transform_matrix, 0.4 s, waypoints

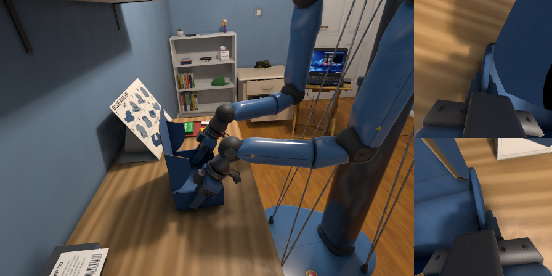R 527 -124 36, 57 -1 -82, -3 -100 -2, 20. L 556 109 29, 56 -1 -83, -2 -100 -1, 14. Base. Camera 549 636 565, -9 -86 -50, -99 14 -7
right matrix: 0.820 -0.035 0.572 0.527 -0.037 -0.999 -0.007 -0.124 0.572 -0.015 -0.820 0.036; gripper: 0.020
left matrix: 0.828 -0.023 0.560 0.556 -0.022 -1.000 -0.008 0.109 0.560 -0.006 -0.829 0.029; gripper: 0.014
base: 0.000 0.000 0.000

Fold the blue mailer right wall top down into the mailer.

right matrix: 0.817 -0.051 0.574 0.529 -0.042 -0.999 -0.029 -0.126 0.575 0.000 -0.818 0.039; gripper: 0.001
left matrix: 0.819 -0.050 0.571 0.554 -0.041 -0.999 -0.028 0.109 0.572 0.000 -0.820 0.028; gripper: 0.000
base: 0.000 0.000 0.001
